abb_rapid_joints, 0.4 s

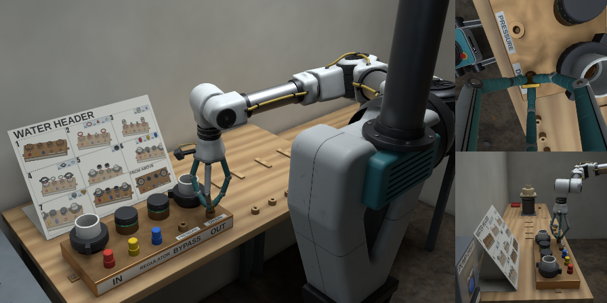R joints 81 42 -95 115 78 -84 119, 521 -129 84, 0 -1 -100, 71 -70 1, 10, tips 0 -14 198, 11 3 198, -7 5 199. Torso joints 414. Base. Camera -284 510 787, 67 -58 -47, -65 -76 1
MoveAbsJ [80.6,41.9,-94.6,115.0,77.9,-83.6,118.7], vmax, fine, tool0;
g_MoveTo 10.4;
Set_thumb [0.0,-14.2,197.6];
Set_index [11.3,3.0,198.3];
Set_middle [-7.4,5.0,199.4];
Set_torso [413.5];
Set_base [0.0,0.0,0.0];

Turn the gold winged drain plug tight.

MoveAbsJ [82.2,42.4,-94.2,115.9,79.6,-84.3,106.9], vmax, fine, tool0;
g_MoveTo 16.1;
Set_thumb [0.0,-17.3,198.3];
Set_index [14.4,5.1,198.6];
Set_middle [-10.0,6.4,199.5];
Set_base [-0.1,-0.1,0.0];
